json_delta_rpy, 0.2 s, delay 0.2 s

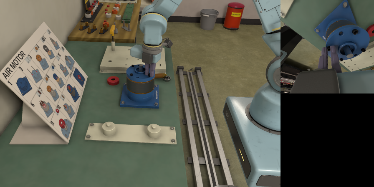R 456 -157 113, 1 -2 -100, 89 -45 2, 8. Base. Camera 463 624 574, 3 -81 -58, -100 -5 2

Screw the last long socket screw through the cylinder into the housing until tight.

{"arm": {"position": {"x": 1.7, "y": 0.9, "z": -0.1}, "rotation": {"roll": 0.0, "pitch": -0.5, "yaw": -25.3}, "grip": 0.00}}
